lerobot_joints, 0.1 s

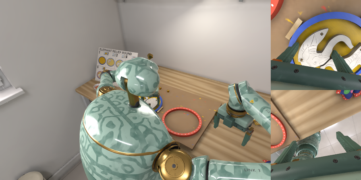R joints 131 56 -96 125 -108 116 -150, 416 -228 996, 0 0 -100, 0 -100 0, 110. L joints 77 69 -67 131 121 -116 -38, 405 290 843, 0 0 -100, -68 73 0, 92. Torso joints 207. Base. Camera -104 -430 1597, 40 71 -58, 81 -57 -13
{"right_j1.pos": 131.0, "right_j2.pos": 56.3, "right_j3.pos": -96.1, "right_j4.pos": 124.9, "right_j5.pos": -107.6, "right_j6.pos": 116.4, "right_j7.pos": -150.2, "right_grip.pos": 100, "left_j1.pos": 77.4, "left_j2.pos": 69.2, "left_j3.pos": -66.7, "left_j4.pos": 131.2, "left_j5.pos": 120.5, "left_j6.pos": -116.0, "left_j7.pos": -38.4, "left_grip.pos": 84, "t1.pos": 207.0, "forward.pos": 0.0, "left.pos": 0.0, "turn_left.pos": 0.0}

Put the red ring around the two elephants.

{"right_j1.pos": 131.0, "right_j2.pos": 56.3, "right_j3.pos": -96.1, "right_j4.pos": 124.9, "right_j5.pos": -107.6, "right_j6.pos": 116.4, "right_j7.pos": -150.2, "right_grip.pos": 100, "left_j1.pos": 81.7, "left_j2.pos": 68.4, "left_j3.pos": -66.5, "left_j4.pos": 131.7, "left_j5.pos": 125.9, "left_j6.pos": -119.6, "left_j7.pos": -36.3, "left_grip.pos": 84, "t1.pos": 207.0, "forward.pos": 0.0, "left.pos": -0.1, "turn_left.pos": 0.0}
